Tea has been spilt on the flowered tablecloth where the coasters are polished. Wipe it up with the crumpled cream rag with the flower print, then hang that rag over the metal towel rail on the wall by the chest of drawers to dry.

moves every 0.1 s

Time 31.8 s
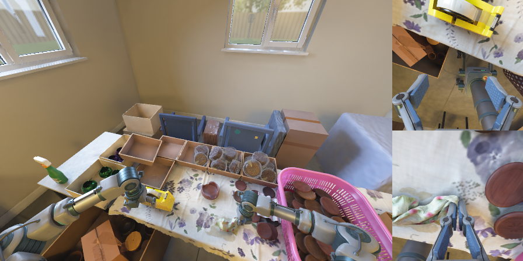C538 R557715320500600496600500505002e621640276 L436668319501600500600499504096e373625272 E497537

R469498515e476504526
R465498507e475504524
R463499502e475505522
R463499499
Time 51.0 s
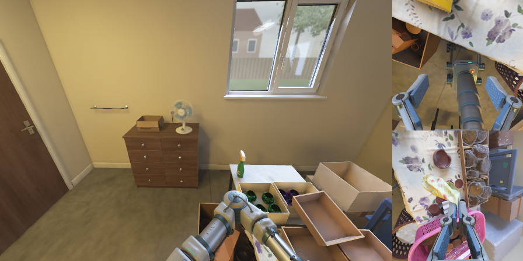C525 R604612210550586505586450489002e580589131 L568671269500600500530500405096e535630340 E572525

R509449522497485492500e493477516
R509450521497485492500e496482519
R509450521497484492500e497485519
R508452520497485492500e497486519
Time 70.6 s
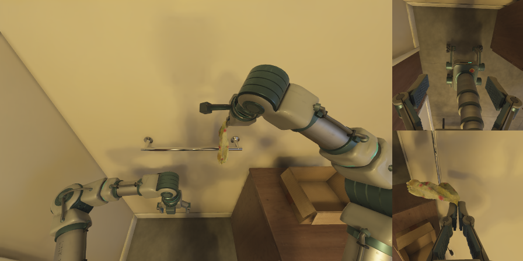C540 R526570340500577564500436577002e590567277 L474664305501600500600499499096e396622295 E500540

R480495545
R479495547
R479495547e458501516
R480499545e458503514
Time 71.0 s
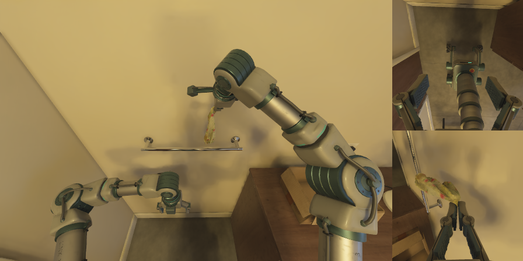C540 R518568361500578563500437578002e574568284 L474664305501600500600499499096e397622295 E500540

R483505539e462507513
R489520525
R496533510
R501538501
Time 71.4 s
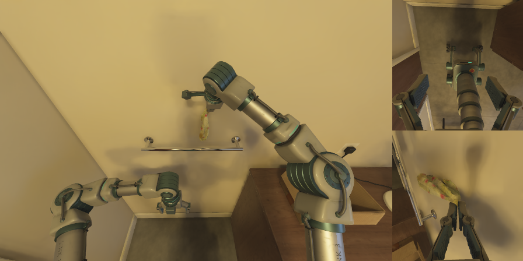C540 R514579370501577564500436577002e567572288 L475664305501600500600499499096e397622295 E500540

R503540498
R502541498e518518508
R501541499e515517507
R501540498e514517506
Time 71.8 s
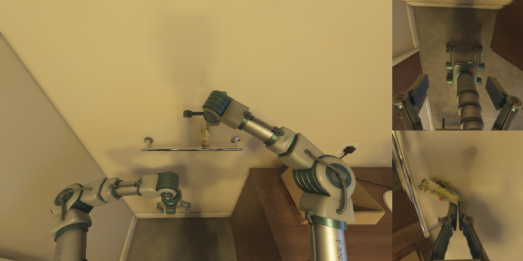C540 R514598370500576564500436576002e576579292 L475664305501600500600499499096e397622295 E500540

R501539496
R501533489
R501526480
R501516471
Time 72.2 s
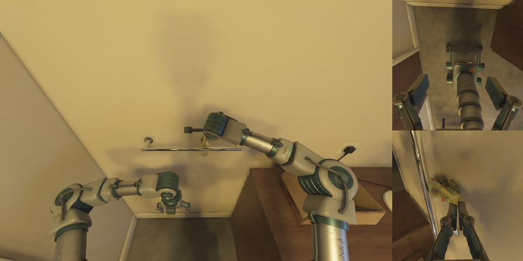C540 R514612364500576564500436576002e582585293 L475664305501600500600499499096e397622295 E500540

R501509466
R501509466e512498494
R500513470
R500518479
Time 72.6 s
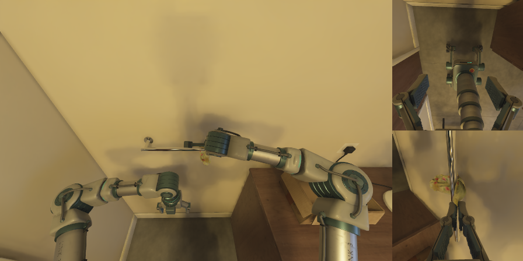C540 R514617351500576565500435576002e588585291 L474664305501600500600499499096e397622295 E500540

R500524489
R501527496
R500527500
R500527501
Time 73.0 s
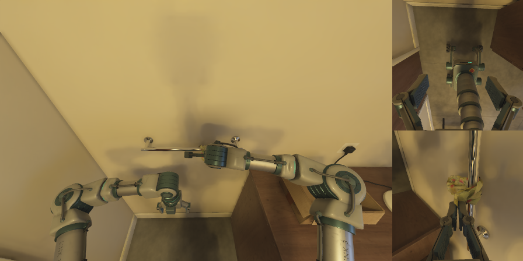C540 R514629350500577564500436577002e590590292 L474664305501600500600499499096e397622295 E500540

R500527501
R500526501
R500526501e501511504
R501523501
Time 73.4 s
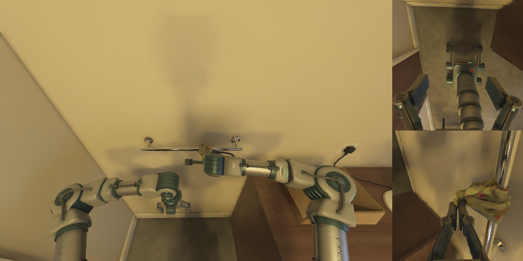C540 R514642351500577564500436577002e590595294 L474664305501600500600499499096e397622295 E500540

R500519500
R500510500
R500502499500499501500
hold
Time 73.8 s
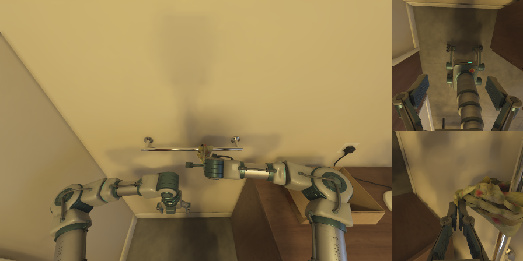C540 R514646351499577564500436577002e590598295 L475664305501600500600499499096e397622295 E500540

R500498498500500500500
R500498499
hold
hold
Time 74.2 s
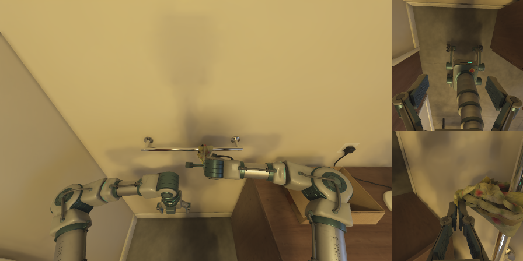C540 R514646351500577564500436577002e590598295 L475664305501600500600499499096e397622295 E500540

hold
hold
hold
hold
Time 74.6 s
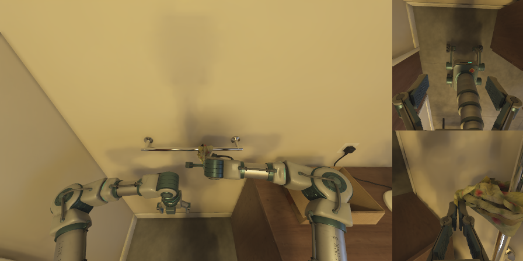C540 R514646351500577564500436577002e590598295 L475664305501600500600499499096e397622295 E500540

hold
hold
R500499499500500500524
hold
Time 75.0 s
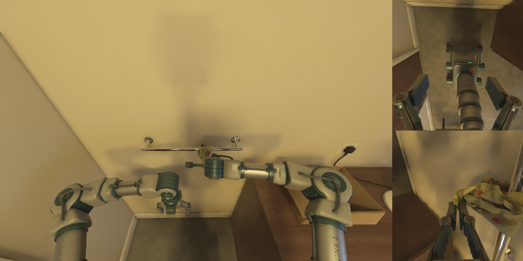C540 R514646351500577564500436577009e590598295 L474664305501600500600499499096e397622295 E500540

hold
hold
R501498497
R501497487
